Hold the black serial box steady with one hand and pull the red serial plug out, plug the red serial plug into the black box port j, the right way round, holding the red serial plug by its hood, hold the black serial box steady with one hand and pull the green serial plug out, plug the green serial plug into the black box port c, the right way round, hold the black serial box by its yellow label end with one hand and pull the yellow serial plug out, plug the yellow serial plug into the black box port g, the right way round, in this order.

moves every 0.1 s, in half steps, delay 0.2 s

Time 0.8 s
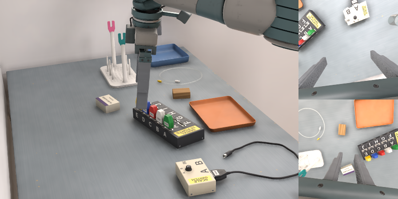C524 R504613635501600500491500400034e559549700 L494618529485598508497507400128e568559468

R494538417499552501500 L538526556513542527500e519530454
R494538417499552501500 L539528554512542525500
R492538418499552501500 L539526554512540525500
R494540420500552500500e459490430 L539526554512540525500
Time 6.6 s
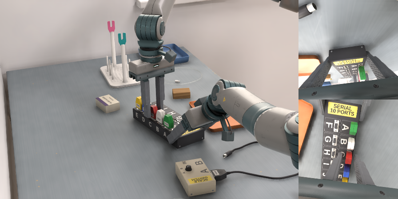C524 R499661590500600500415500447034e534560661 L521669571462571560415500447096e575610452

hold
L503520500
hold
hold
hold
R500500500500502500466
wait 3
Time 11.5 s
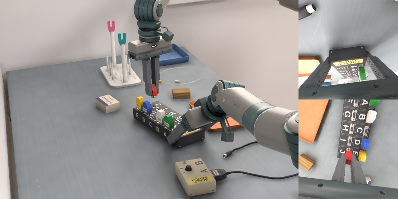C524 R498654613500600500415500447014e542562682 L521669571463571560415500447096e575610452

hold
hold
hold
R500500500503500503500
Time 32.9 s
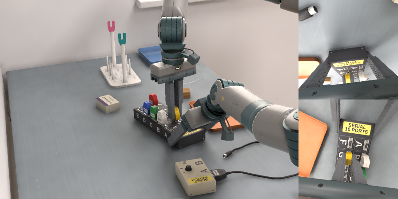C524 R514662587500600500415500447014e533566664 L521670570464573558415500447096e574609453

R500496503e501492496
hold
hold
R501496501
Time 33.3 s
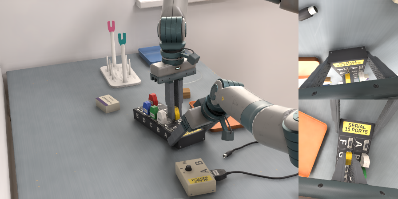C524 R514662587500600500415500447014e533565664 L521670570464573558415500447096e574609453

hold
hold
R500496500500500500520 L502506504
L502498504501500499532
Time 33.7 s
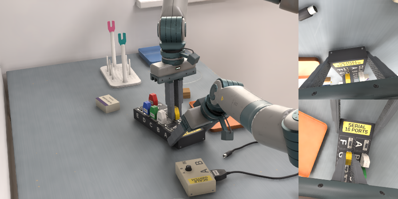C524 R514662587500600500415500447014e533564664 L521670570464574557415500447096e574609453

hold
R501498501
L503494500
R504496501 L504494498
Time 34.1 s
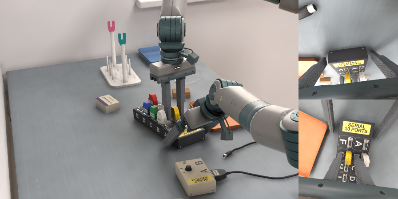C524 R514662587500600500415500448034e533564664 L521671571465574558415501447128e574609453

R503488500 L503488500
R503474500 L501476499
R501446499 L501454499501500501500
R500420500 L503434497503500503500
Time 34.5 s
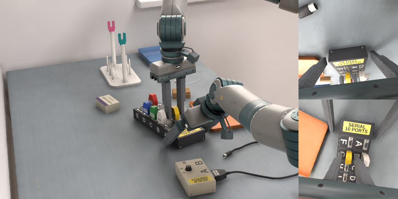C524 R514660587500600500415500447034e534563664 L521669571465573558415501447128e574608453

R497396500 L506416497504500504500e503446486
R490382499500500500526 L507408493504500504500e505440483
R480382498 L512402484
R474392498 L519404471
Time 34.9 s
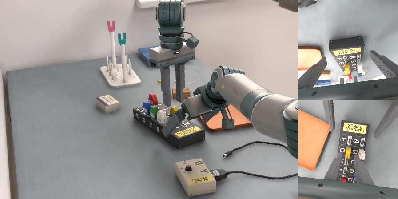C524 R513646587500600500415500447042e536556666 L521657570463572559415501447128e574601451

R476416496 L526412461501500501500
R483440498 L530424457
R490466499 L527444460
L521460470
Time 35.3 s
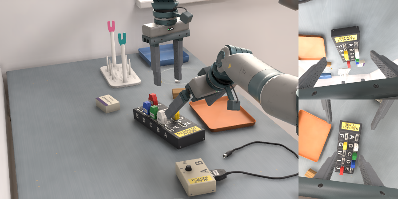C524 R510632586500600500415500447060e538551666 L524644566462571560416500446128e577593447

L515478484500502500500
L507490493
hold
R503498500
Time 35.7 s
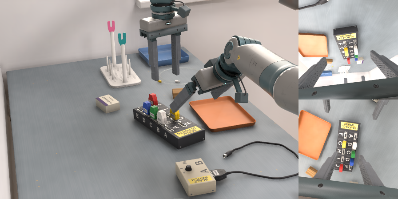C524 R509629586500600500415500447060e539550665 L527638561462571560415500447128e582588441

hold
hold
hold
hold
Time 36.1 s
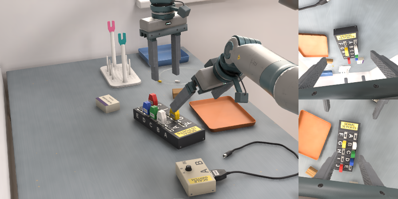C524 R509629586500600500415500447060e539550665 L527638561463571560415500447128e582588441

R503498500
hold
hold
hold
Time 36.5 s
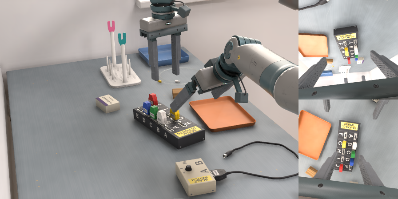C524 R509629586500600500415500447060e539550665 L527638561463571560415500447128e582588441

R503498500
done
